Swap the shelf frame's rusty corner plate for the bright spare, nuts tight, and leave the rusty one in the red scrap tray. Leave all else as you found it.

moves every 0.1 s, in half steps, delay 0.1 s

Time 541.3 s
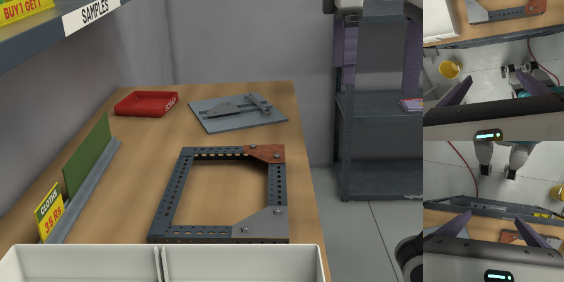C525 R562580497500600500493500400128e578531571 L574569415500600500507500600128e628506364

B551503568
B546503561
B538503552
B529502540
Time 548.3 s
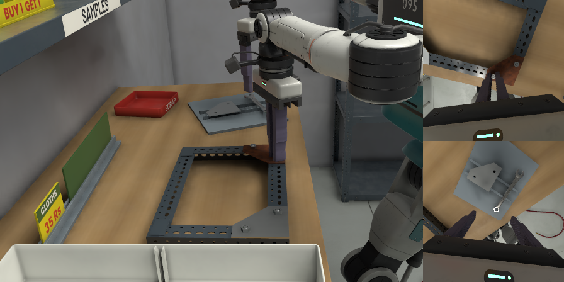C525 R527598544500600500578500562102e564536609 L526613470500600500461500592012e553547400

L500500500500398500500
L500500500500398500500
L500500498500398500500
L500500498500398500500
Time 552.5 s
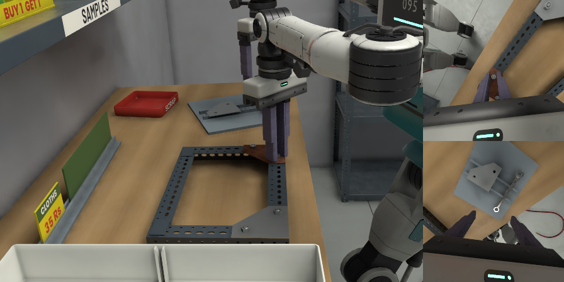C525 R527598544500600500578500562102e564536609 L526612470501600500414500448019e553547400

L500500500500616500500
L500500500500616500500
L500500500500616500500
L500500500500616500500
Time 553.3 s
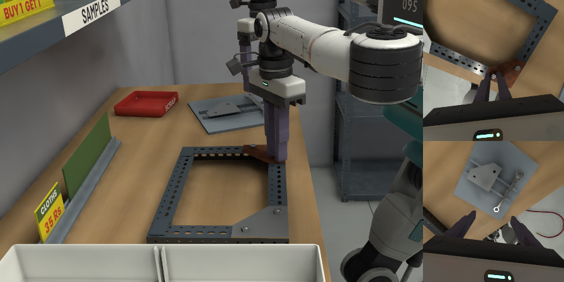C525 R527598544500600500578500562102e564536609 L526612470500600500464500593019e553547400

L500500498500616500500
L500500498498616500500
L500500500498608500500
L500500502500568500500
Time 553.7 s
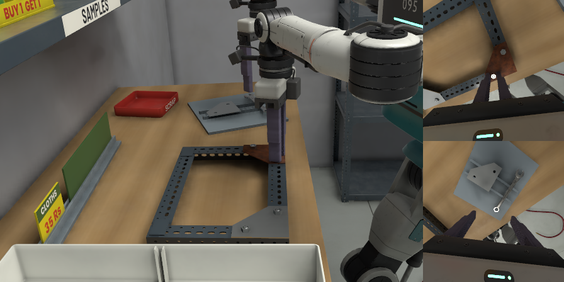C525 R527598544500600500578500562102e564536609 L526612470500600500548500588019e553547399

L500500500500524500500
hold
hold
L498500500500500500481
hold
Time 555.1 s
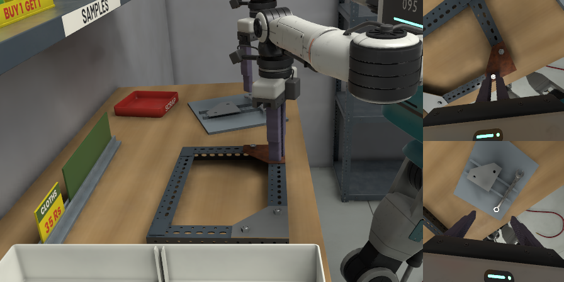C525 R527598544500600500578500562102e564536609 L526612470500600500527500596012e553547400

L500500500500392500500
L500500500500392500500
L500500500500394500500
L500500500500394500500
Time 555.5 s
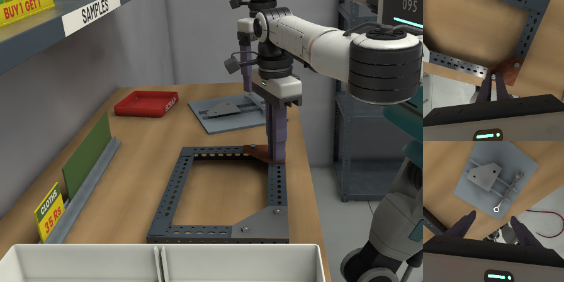C525 R527598544500600500578500562102e564536609 L526612470500600500458500591012e553547400

L500500500500394500500
L500500500500394500500
L500500500500392500500
L500500500500392500500
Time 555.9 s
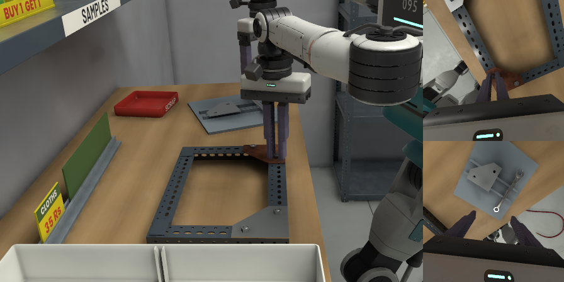C525 R527598544500600500578500562102e564536609 L526612470500600500406500533012e553548400

L500500500500394500500
L500500500500394500500
L500500500500394500500
L500500500500392500500
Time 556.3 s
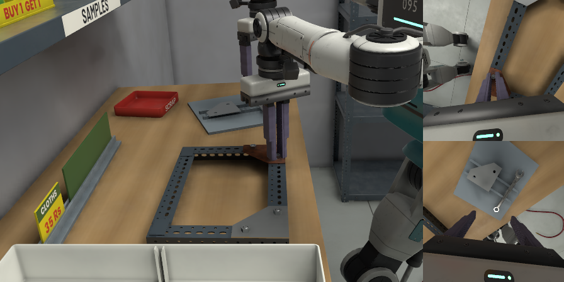C525 R527598544500600500578500562102e564536609 L526612470500600500411500454012e553548400

L500500500498392500500
L500500500498394500500
L500500500500394500500
L500500500500394502500
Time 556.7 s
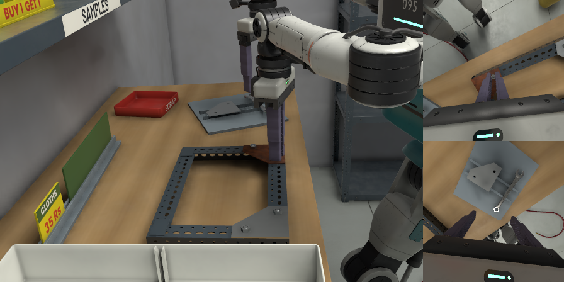C525 R527598544500600500578500562102e564536609 L526612470500600500471500404012e553548400

L500500500500394500500
L500500500500392500500
L500500500500392500500
L500500500500394500500
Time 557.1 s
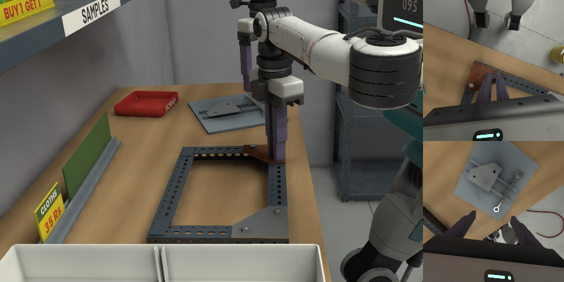C525 R527598544500600500578500562102e564536609 L526612470500600500550500413012e553549400

L500500500500394500500
L500500500500400500500e500496500
L500500500500438500500
L500500500500478500500
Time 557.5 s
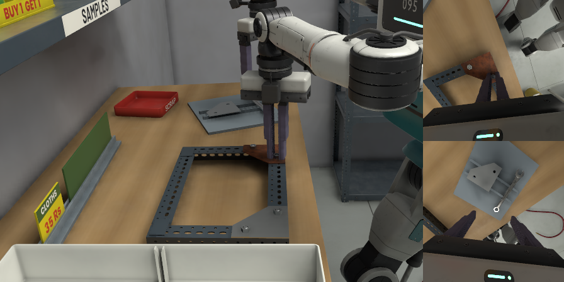C525 R527597544500600500578500562102e564536609 L526612470500600500596500473012e553549400

hold
hold
L500500500500500500510
L500500500500500500507
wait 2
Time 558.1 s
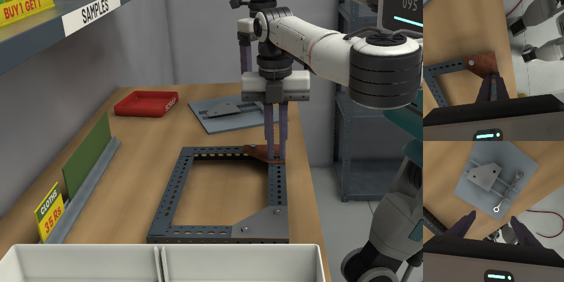C525 R527598544500600500578500562102e564535610 L526612470500600500599500483012e553549400

hold
hold
L500500500500508500500
L500500500500548500500
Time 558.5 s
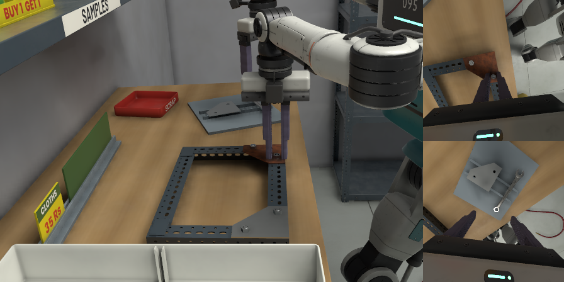C525 R527598544500600500578500562102e564535610 L526612470500600500598500482019e553549400

L500500500500592500500
L500500500500612500500
L500500500500616500500
L500500500500616500500
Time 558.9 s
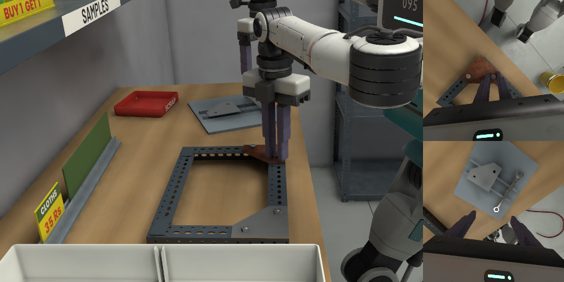C525 R527598544500600500578500562102e564535610 L526612470500600500566500425019e553548400

L500500500500616500500
L500500502500616500500
L500500502500616500500
L500500500500616500500
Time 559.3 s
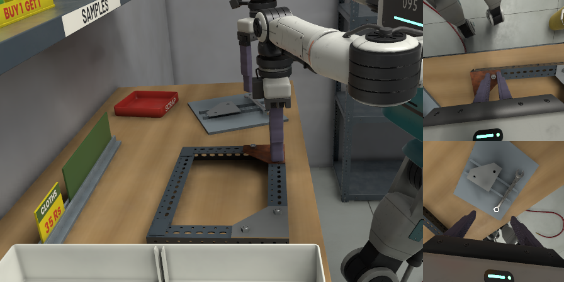C525 R527598544500600500578500562102e564535610 L526612470500600500484500401019e553548400

L500500500500616500500
L500500500500616500500
L500500500500616500500
L500500500500616498500
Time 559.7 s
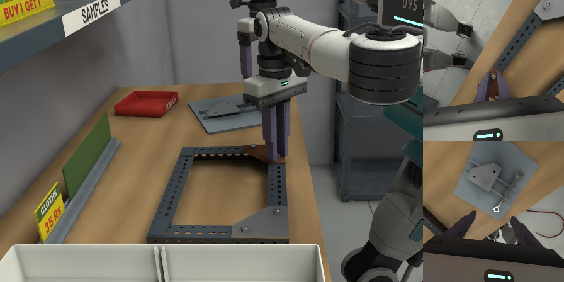C525 R527598544500600500578500562102e564535609 L526612470500600500409500458019e553547400

L500500500500614498500
L500500500500614500500
L500500500500616500500
L500500498500616500500
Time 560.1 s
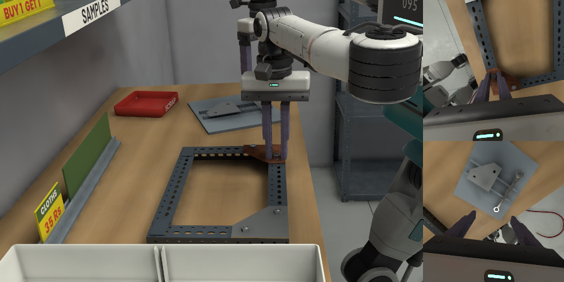C525 R527598544500600500578500562102e564535610 L526612470500600500409500542019e553547400

L500500500500616500500
L500500500500616500500
L502500500500616500500
L500500500498616500500
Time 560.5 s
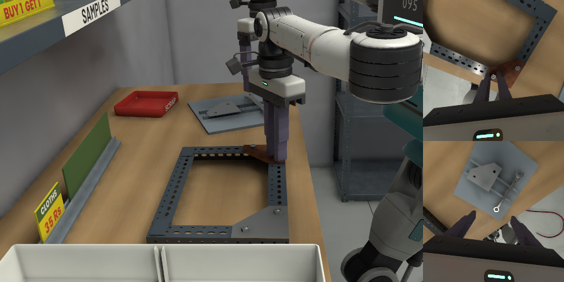C525 R527598544500600500578500562102e564535609 L526612470500600500464500593019e553547400

L500500500498616500500
L500500500500616498500
L500500498500608498500
L500500500500566500500
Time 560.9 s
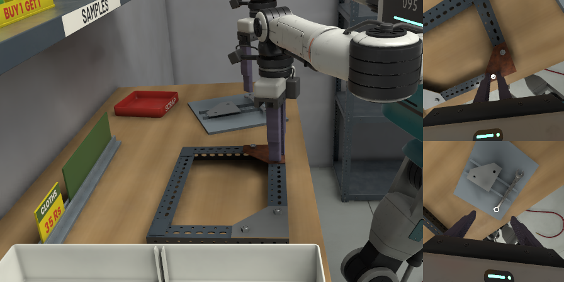C525 R527598544500600500578500562102e564535610 L526612470500600500556500583019e553546400

L500500500500524502500
hold
hold
L500500500500498500481
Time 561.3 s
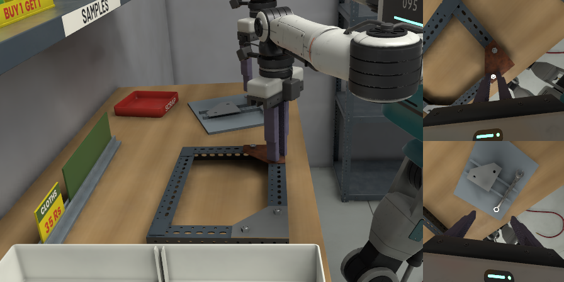C525 R527598544500600500578500562102e564535610 L526612470500600500565500576019e553546400

hold
hold
hold
L500500500500492500500
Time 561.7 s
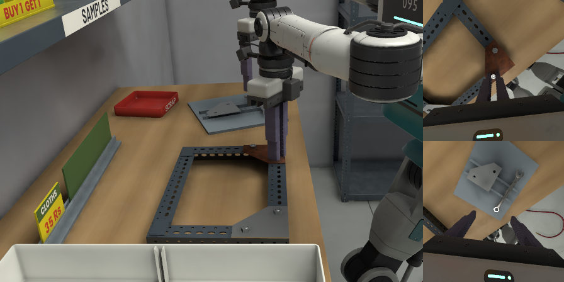C525 R527598544500600500578500562102e564535610 L526612470500600500564500577012e553546400

L500500500500456500500
L500500500500416500500
L500500500500398500500
L500500500500394500500
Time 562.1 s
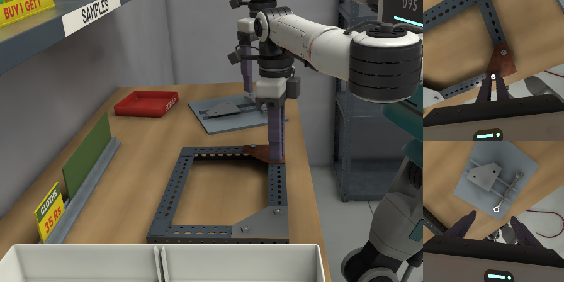C525 R527598544500600500578500562102e564535610 L526612470500600500527500596012e553546400

L500500500500392500500
L500500500500392500500
L500500500500394500500
L500500500500394500500
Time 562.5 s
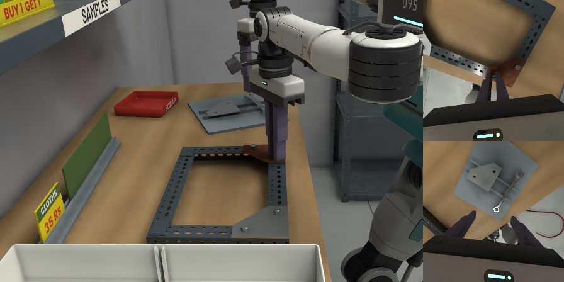C525 R527598544500600500578500562102e564535610 L526612470500600500449500586012e553547400

L500500500500394500500
L500500500500394500500
L500500500500392500500
L500500500500392502500
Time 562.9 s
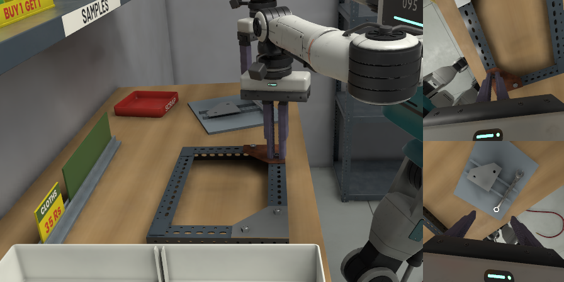C525 R527598544500600500578500562102e564535610 L526612470500600500403500523012e553547400

L500500500500394502500
L500500500500394500500
L500500500500394500500
L500500500500394500500
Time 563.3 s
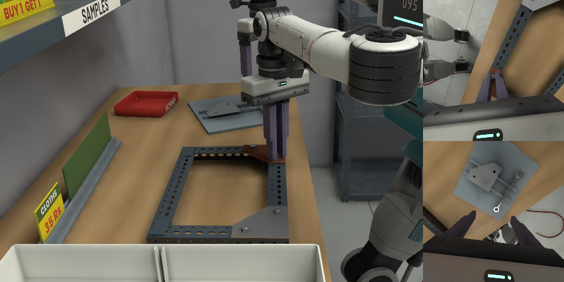C525 R527598544500600500578500562102e564535610 L526612470500600500416500446012e553548400

L500500500500392500500
L500500500500392500500
L500500500500394502500
L500500500500394502500
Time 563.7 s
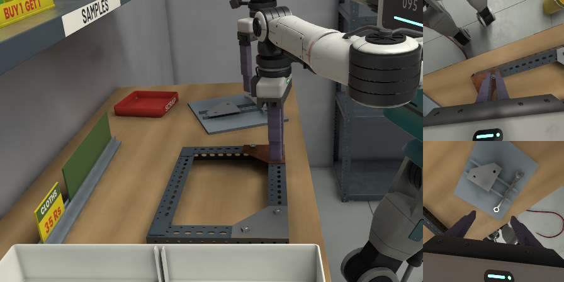C525 R527598544500600500578500562102e564535609 L526612470500600500481500402012e553548400

L502500500500394500500e500494498
L502500500500392500500
L500500500500392500500
L500500500500394500500
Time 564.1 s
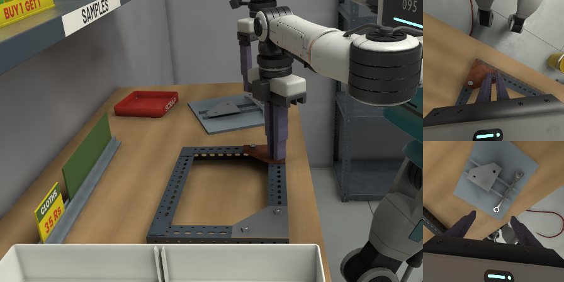C525 R527598544500600500578500562102e564536609 L526612470500600500558500419012e553548400

L500500500500394500500
L500500500500400500500
L500500500500438500500
L500500500500478500500
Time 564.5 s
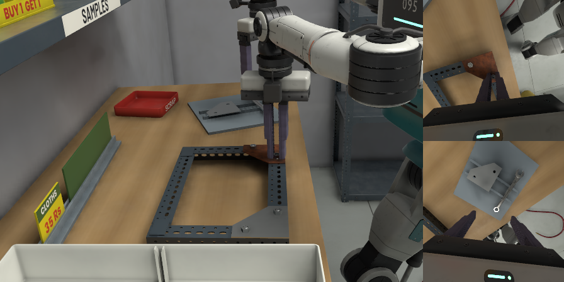C525 R527598544500600500578500562102e564536609 L526612470500600500598500479012e553548400

hold
hold
L500500500500500500510
L500500500500500500507
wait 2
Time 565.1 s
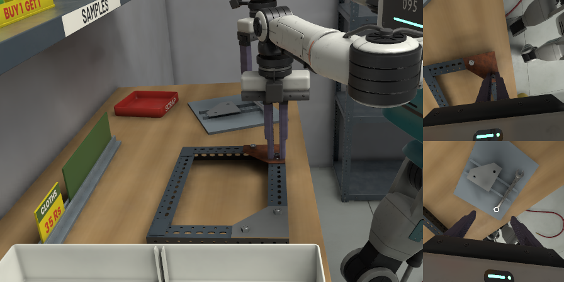C525 R527598544500600500578500562102e564536609 L526612470500600500599500483012e553548400

L500500500500508500500
L500500500500548500500
L500500500500592500500
L500500500500612500500
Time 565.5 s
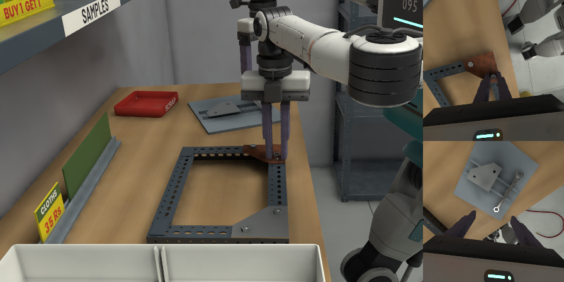C525 R527598544500600500578500562102e564536609 L526612470500600500591500459019e553548400

L500500500500616500500
L500500500500616500500
L500500500500616500500
L500500500500616500500
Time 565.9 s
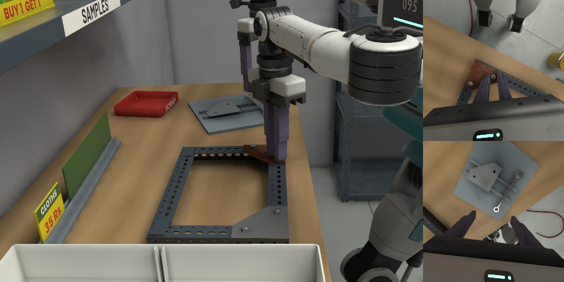C525 R527598544500600500578500562102e564536609 L526612470500600500538500408019e553548400

L500500500500616500500
L500500500500616498500
L500500500500616498500
L500500500500616500500
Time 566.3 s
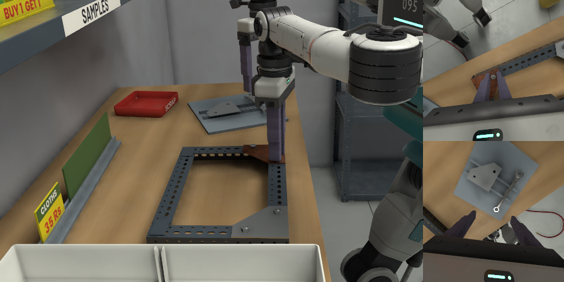C525 R527598544500600500578500562102e564536609 L526612470500600500453500411019e553547400

L500500500500616500500
L500500500500614500500
L500500500500614500500
L500500500500616500500
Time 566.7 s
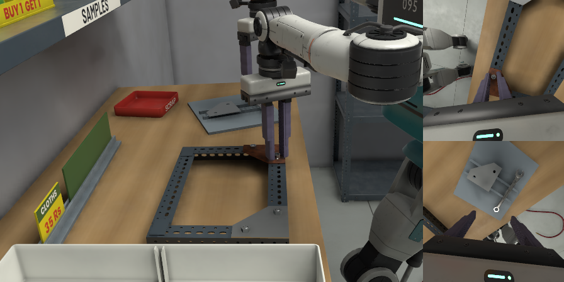C525 R527598544500600500578500562102e564536609 L526612470500600500401500489019e553547400

L500500500500616498500
L500500500500616498500
L500500500500616500500
L500500500500616500500
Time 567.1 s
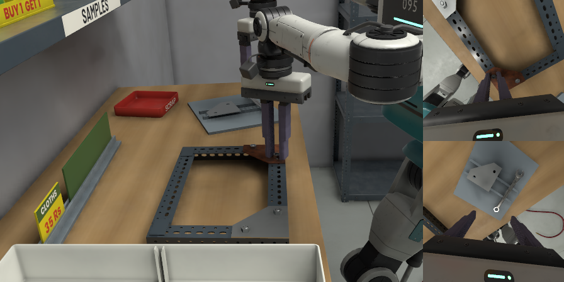C525 R527598544500600500578500562102e564536609 L526612470500600500421500561019e553547400

L500500500500616500500
L500500500500616500500
L500500500500616500500
L500500500500616500500
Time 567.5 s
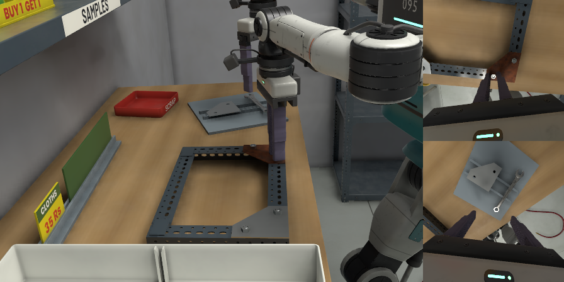C525 R527598544500600500578500562102e564536609 L526612470500600500496500600019e553547400

L500500500500608500500
L500500500500566500500
L500500500500524500500
hold
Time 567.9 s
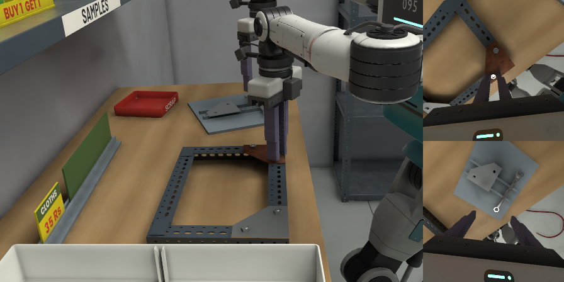C525 R527598544500600500578500562102e564536609 L526612470500600500563500578019e553547400

hold
L500500500498498500481
hold
hold
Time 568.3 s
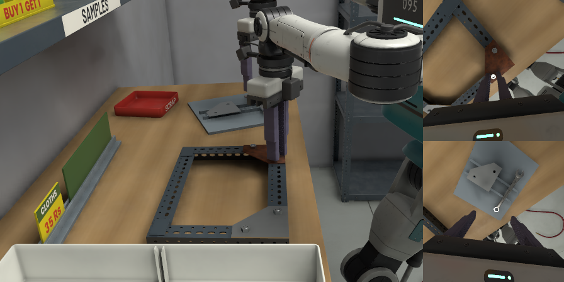C525 R527598544500600500578500562102e564536609 L526612470500600500564500577019e553547400

hold
hold
L500500500
L500500500502492500500
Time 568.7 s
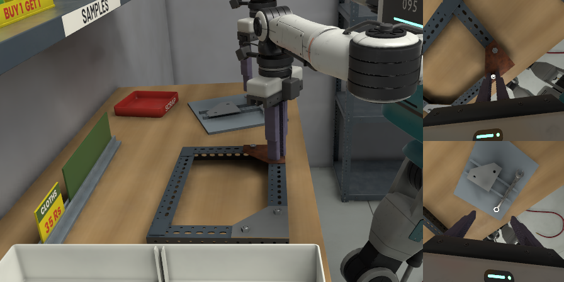C525 R527598544500600500578500562102e564536609 L526612470500600500564500577012e553547400

L500500500502456500500
L500500500500416500500
L500500500500398500500
L500500500500394500500
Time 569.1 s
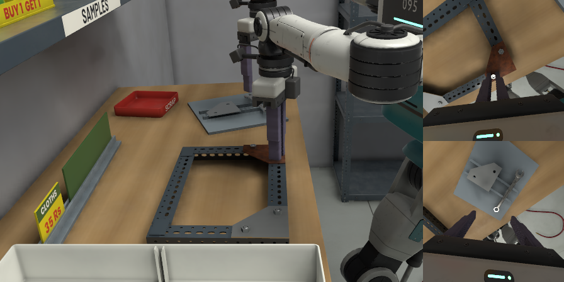C525 R527598544500600500578500562102e564536609 L526612470500600500536500593012e553547400

L500500500500392500500
L500500500500392500500
L500500500500394500500
L500500500500394500500
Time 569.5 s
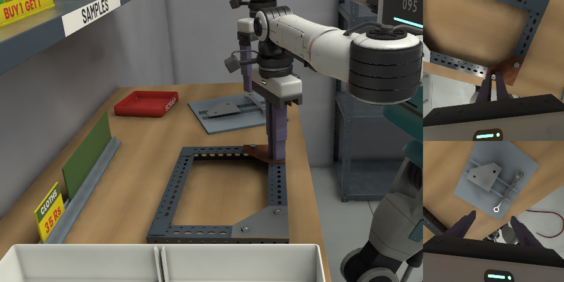C525 R527598544500600500578500562102e564536609 L526612470500600500458500591012e553547400

L500500500500394500500
L500500500500394500500
L500500500500392500500
L500500500500392500500
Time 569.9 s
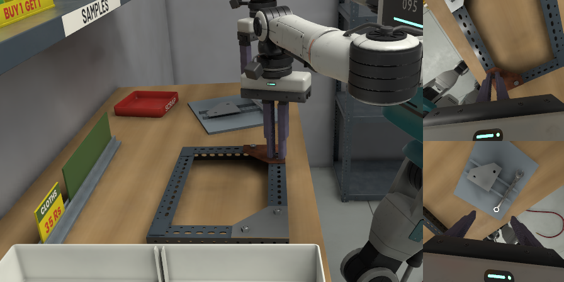C525 R527598544500600500578500562102e564536609 L526612470500600500406500533012e553547400

L500500500500394500500
L500500500500394500500
L500500500500394500500
L500500500500392500500
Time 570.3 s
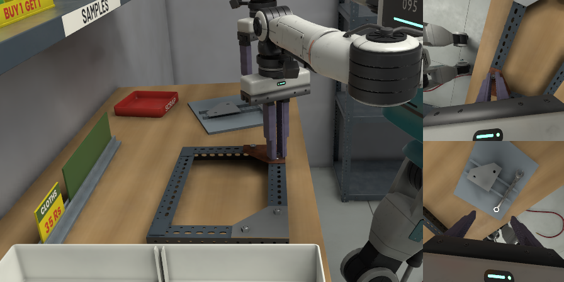C525 R527598544500600500578500562102e564536609 L526612470500600500411500454012e553548400

L500500500500392500500
L500500500500394500500
L500500500500394500500e500496500
L500500500500394500500
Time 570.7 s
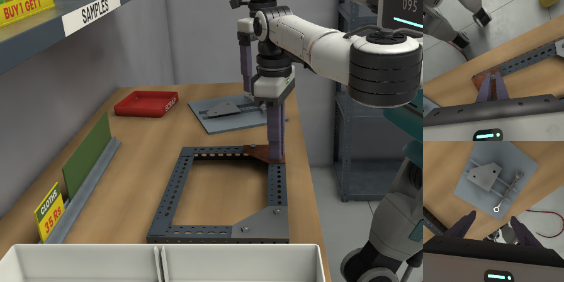C525 R527598544500600500578500562102e564535609 L526612470500600500481500402012e553548400

L500500500500394500500
L500500500500392500500
L500500500500392500500
L500500500500394500500
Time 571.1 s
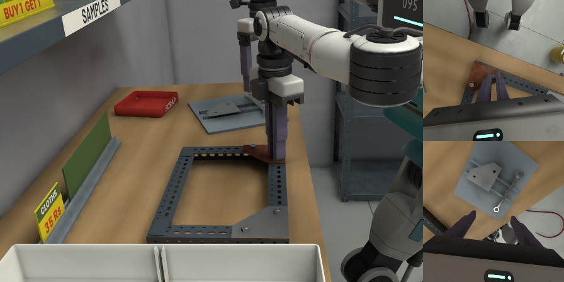C525 R527598544500600500578500562102e564535609 L526612470500600500558500419012e553548400

L500500500500394500500
L500500500500400500500
L500500500500438500500
L500500500500478500500
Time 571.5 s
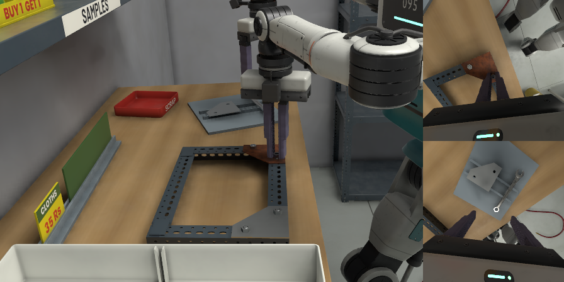C525 R527598544500600500578500562102e564535610 L526612470500600500596500473012e553548400

hold
hold
L500500500500500500510
L500500500500500500507
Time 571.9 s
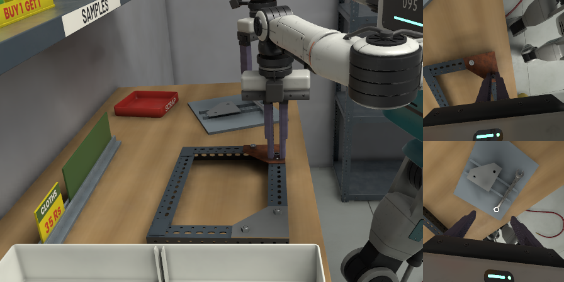C525 R527598544500600500578500562102e564535610 L526612470500600500599500483012e553549400

hold
hold
L500500500500508500500
L500500500500548500500
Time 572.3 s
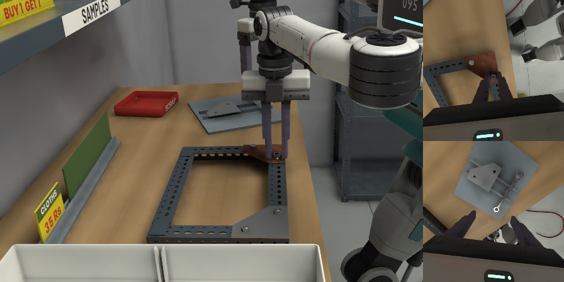C525 R527598544500600500578500562102e564535610 L526612470500600500598500482019e553549400

L500500500500592500500
L500500500500612500500
L500500500500616500500
L500500500500616500500
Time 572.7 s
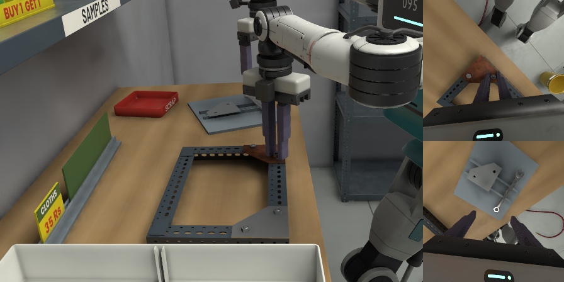C525 R527598544500600500578500562102e564535610 L526612470500600500566500425019e553548400

L500500500500616500500
L500500500500616500500
L500500500500616500500
L500500500500616500500
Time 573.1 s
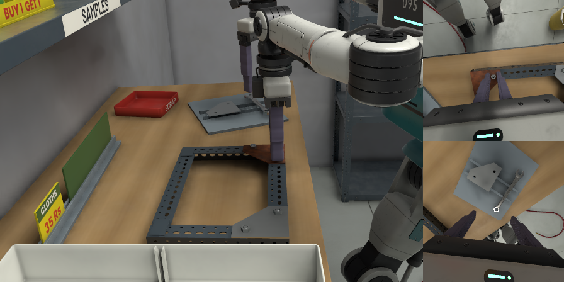C525 R527598544500600500578500562102e564535610 L526612470500600500474500403019e553548400

L500500500500616500500
L500500500500616500500
L500500500500616500500
L500500500500616500500
